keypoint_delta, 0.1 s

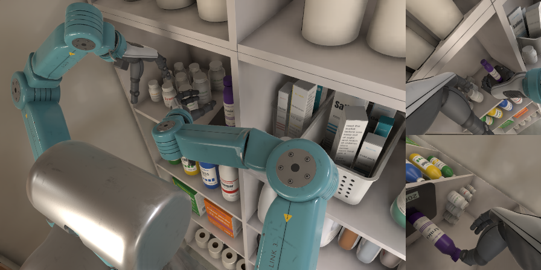R -65 498 618, 70 21 69, -71 10 69, 50, tips 15 15 124, 21 80 125, 4 79 125. L -186 415 591, -5 100 0, -60 -3 -80, 96, tips 15 12 123, 21 -106 124, 4 -106 125. Camera 2135, -9 71 69, 99 13 0

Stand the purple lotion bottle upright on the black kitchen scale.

done
